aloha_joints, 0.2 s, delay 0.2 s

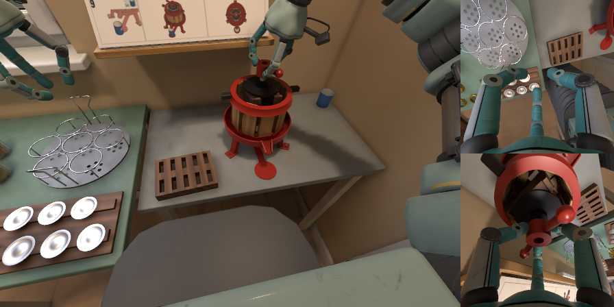R joints 108 40 -83 84 -113 114 81, 565 -202 282, 16 23 -96, -34 93 16, 37, tips 0 -24 145, 24 13 146, -23 14 146. L joints 130 46 -106 91 -97 116 -66, 485 257 329, 6 -15 -99, 31 -94 16, 37, tips 0 27 146, 22 -13 146, -23 -13 146. Torso joints 253. Base. Head -11 51. Camera 101 -15 523, 61 -12 -78, -19 -98 0
[2.272, 0.807, -1.855, 1.589, -1.696, 2.021, -1.144, 0.26, 0.000, 0.027, 0.146, 0.022, -0.013, 0.146, -0.023, -0.013, 0.146, 1.883, 0.694, -1.451, 1.469, -1.977, 1.995, 1.411, 0.26, 0.000, -0.024, 0.145, 0.024, 0.013, 0.146, -0.023, 0.014, 0.146, 0.253, 0.000, 0.000, 0.000, -0.195, 0.891]

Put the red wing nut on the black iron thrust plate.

[2.273, 0.808, -1.854, 1.592, -1.696, 2.021, -1.142, 0.26, 0.000, 0.028, 0.147, 0.022, -0.013, 0.146, -0.023, -0.013, 0.146, 1.887, 0.692, -1.450, 1.465, -1.977, 1.997, 1.407, 0.26, 0.000, -0.026, 0.146, 0.025, 0.014, 0.146, -0.024, 0.015, 0.146, 0.253, 0.000, 0.000, 0.000, -0.194, 0.891]
